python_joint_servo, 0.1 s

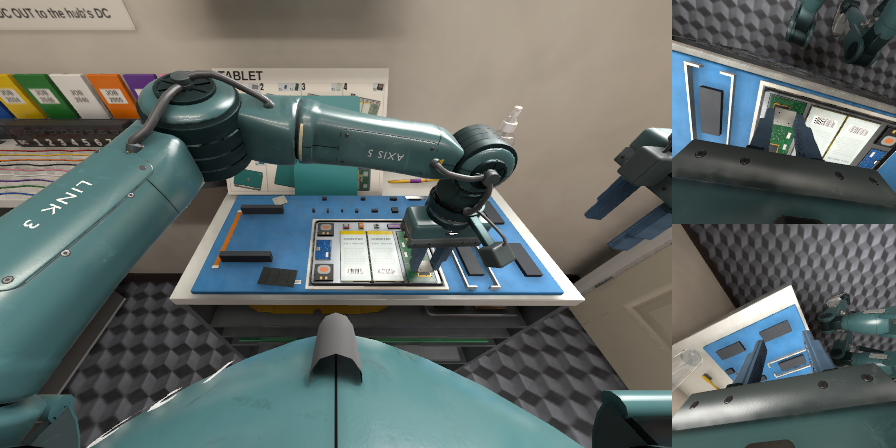R joints 105 86 -80 117 -78 111 -44, 336 -401 151, 1 -1 -100, -98 21 -1, 51. L joints 101 -14 -97 81 -77 82 -85, 344 -162 46, -1 0 -100, -4 100 0, 27. Torso joints 259. Base. Head 0 46. Camera 110 0 388, 70 0 -72, 0 -100 0
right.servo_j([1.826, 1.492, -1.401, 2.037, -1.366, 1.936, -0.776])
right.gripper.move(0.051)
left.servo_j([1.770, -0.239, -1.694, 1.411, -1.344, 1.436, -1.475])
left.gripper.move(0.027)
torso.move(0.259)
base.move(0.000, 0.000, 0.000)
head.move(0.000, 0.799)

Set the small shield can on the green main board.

left.servo_j([1.758, -0.255, -1.701, 1.397, -1.361, 1.423, -1.507])
left.gripper.move(0.020)
